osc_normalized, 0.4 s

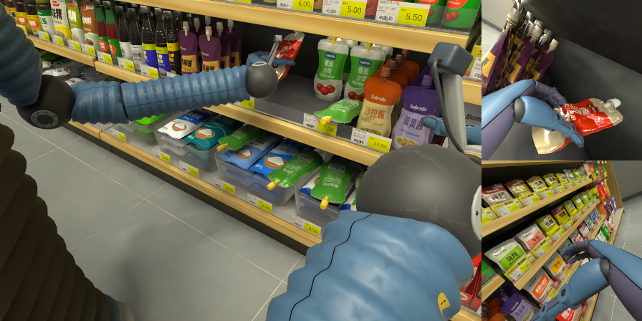R 797 -17 657, 45 86 -26, 89 -46 0, 116, tips 15 -27 139, 23 111 142, 6 111 142, -11 111 137. L 712 691 501, 74 64 -19, 65 -76 2, 46, tips 14 2 144, 23 -58 142, 6 -60 142, -10 -64 138. Camera 468 -317 866, 10 81 -58, 99 -13 -2

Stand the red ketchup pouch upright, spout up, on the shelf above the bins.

[0.000, 0.000, 0.000, 0.000, 0.000, 0.000, -1.00, 0.000, 0.000, 0.000, 0.000, 0.000, 0.000, 0.000, 0.000, 0.000, 0.000, 0.000, 0.000, 0.033, 0.039, 0.039, 0.016, -0.006, 0.014, 0.47, 0.000, 0.000, 0.000, 0.000, 0.000, 0.000, 0.000, 0.000, 0.000, 0.000, 0.000, 0.000]
